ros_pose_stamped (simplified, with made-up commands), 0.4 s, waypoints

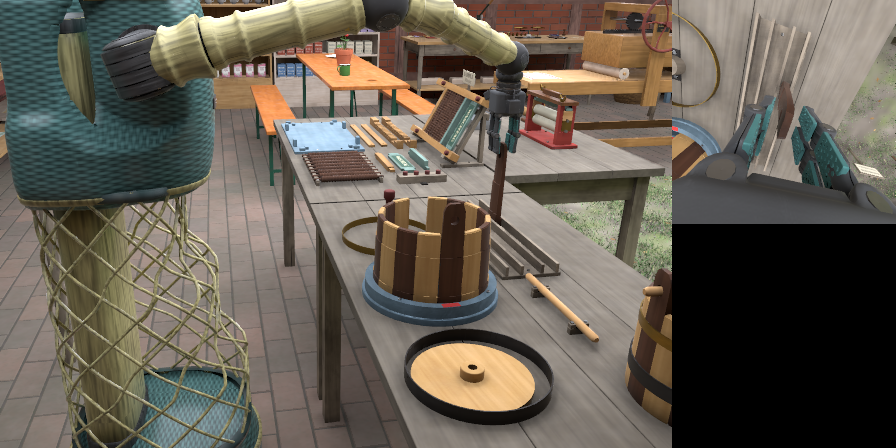R 966 25 242, 0 0 -100, 100 8 0, 34. Base. Camera 329 -1619 666, 10 93 -36, 99 -11 1
pose: {position: {x: 0.9662, y: 0.0254, z: 0.2423}, orientation: {x: -0.679, y: -0.734, z: 0.001, w: 0.000}}
gripper: {position: 0.0342}
base: {forward: 0.0000, left: 0.0000, turn_left: 0.000}

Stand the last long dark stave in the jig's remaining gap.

pose: {position: {x: 0.9662, y: 0.0253, z: 0.2379}, orientation: {x: -0.679, y: -0.734, z: 0.001, w: 0.000}}
